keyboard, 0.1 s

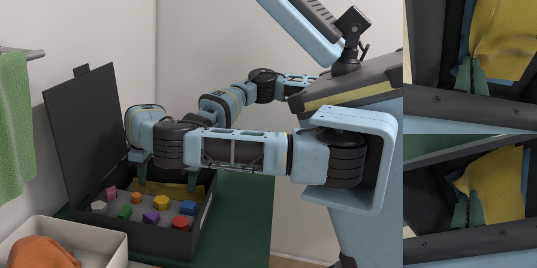R 6 597 943, -1 100 0, -22 0 -98, 2. L -154 600 982, 0 100 -1, -22 0 -98, 2. Base. Camera 629, 2 40 92, 100 -6 0

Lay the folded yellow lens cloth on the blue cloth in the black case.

R> d1 r1 w1 z2 L> z3
